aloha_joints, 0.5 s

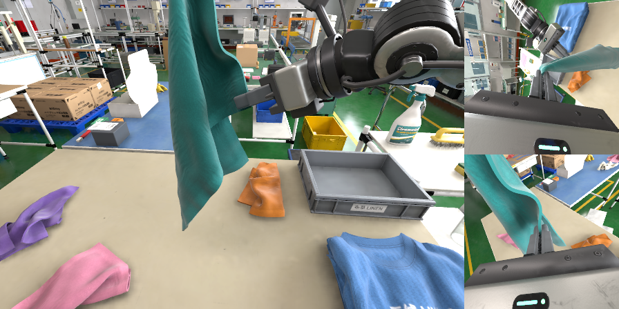R joints 113 42 -95 115 -92 33 25, 465 22 419, 45 76 -47, 86 -51 1, 3. L joints -53 147 93 55 -29 93 -137, 470 113 612, -1 -81 -58, 1 58 -81, 2. Torso joints 452. Base. Head 6 34. Camera 128 9 543, 82 8 -57, 10 -100 0
[-0.932, 2.560, 1.619, 0.957, -0.507, 1.621, -2.394, 0.02, 1.980, 0.728, -1.659, 2.001, -1.604, 0.572, 0.430, 0.03, 0.452, 0.000, 0.000, 0.000, 0.098, 0.602]

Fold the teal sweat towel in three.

[-0.932, 2.560, 1.620, 0.956, -0.508, 1.622, -2.395, 0.00, 2.076, 0.645, -1.586, 1.731, -1.131, 1.021, -0.034, 0.00, 0.452, 0.000, 0.000, 0.000, 0.098, 0.603]
